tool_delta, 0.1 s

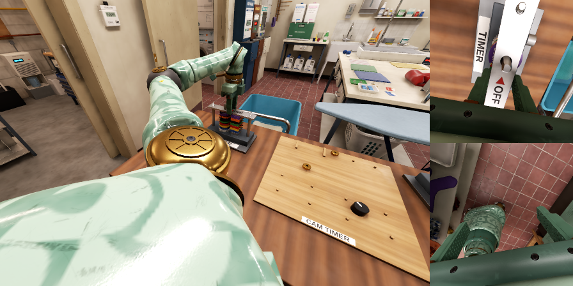R 390 303 -323, 0 100 0, 12 0 -99, 110. L 73 323 642, 1 100 0, 52 0 86, 35. Base. Head 83 38. Camera 477, 0 62 78, 100 0 0

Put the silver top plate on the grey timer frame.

R500500500 L501500501500501500515 B500500500 E500500
